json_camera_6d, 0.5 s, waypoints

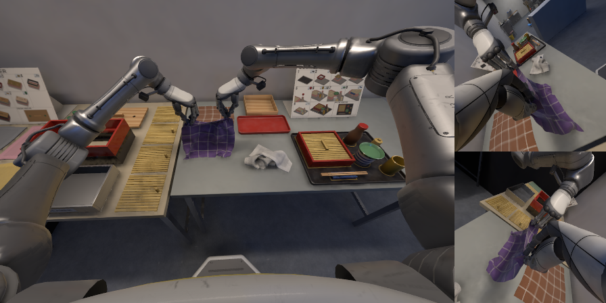R 0 -158 662, -1 62 78, -100 3 -3, 0, tips 18 44 133, 24 59 135, 6 52 134, -11 52 132. L -164 -130 667, 0 63 78, -100 4 -4, 0, tips 18 -47 133, 25 -62 136, 7 -60 135, -11 -54 131. Base. Head -3 50. Camera 1452, 0 -64 -77
{"right": {"position": [0.000, -0.158, 0.662], "rotation": [0.049, 0.783, -0.620, -0.999, 0.035, -0.035], "gripper": 0.000, "thumb": [0.018, 0.044, 0.133], "index": [0.024, 0.059, 0.135], "middle": [0.006, 0.052, 0.134], "ring": [-0.011, 0.052, 0.132]}, "left": {"position": [-0.164, -0.130, 0.667], "rotation": [0.055, 0.779, -0.625, -0.998, 0.040, -0.037], "gripper": 0.000, "thumb": [0.018, -0.047, 0.133], "index": [0.025, -0.062, 0.136], "middle": [0.007, -0.060, 0.135], "ring": [-0.011, -0.054, 0.131]}, "base": [0.000, 0.000, 0.000], "head": [-0.051, 0.873]}

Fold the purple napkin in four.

{"right": {"position": [0.004, -0.143, 0.584], "rotation": [0.048, 0.716, -0.696, -0.999, 0.031, -0.037], "gripper": 0.000, "thumb": [0.018, 0.054, 0.130], "index": [0.023, 0.051, 0.133], "middle": [0.006, 0.052, 0.133], "ring": [-0.011, 0.053, 0.132]}, "left": {"position": [-0.160, -0.111, 0.591], "rotation": [0.056, 0.708, -0.704, -0.998, 0.043, -0.037], "gripper": 0.000, "thumb": [0.019, -0.058, 0.129], "index": [0.023, -0.053, 0.132], "middle": [0.007, -0.055, 0.133], "ring": [-0.011, -0.054, 0.131]}, "base": [0.000, 0.001, 0.000], "head": [-0.050, 0.873]}
